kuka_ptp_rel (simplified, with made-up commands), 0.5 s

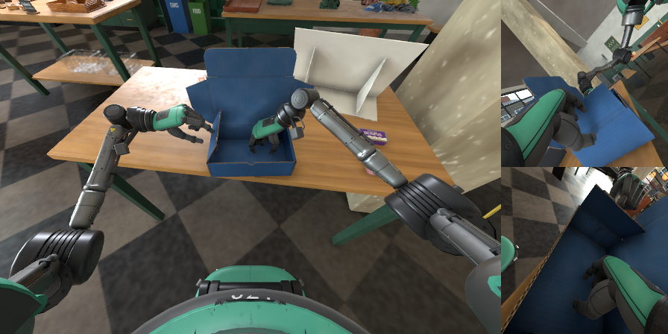R joints 55 26 -47 84 72 -77 -43, 529 -45 819, 0 -5 -100, 14 99 -4, 28, tips 15 17 124, 15 77 125, 6 43 74, -10 40 66, -22 39 60. L joints 33 26 -6 82 -71 86 101, 515 139 908, 10 -71 -70, 1 70 -71, 28, tips 15 -17 125, 15 -76 126, 6 -44 75, -10 -40 66, -22 -39 60. Torso joints 223. Base. Head 0 46. Camera 140 -1 1263, 58 0 -81, 0 -100 0

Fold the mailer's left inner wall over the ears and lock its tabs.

R: GRIP(35.4)
L: PTP_REL {A1 2.24, A2 2.30, A3 -4.89, A4 4.31, A5 -6.69, A6 -2.35, A7 6.27}
L: GRIP(29.4)
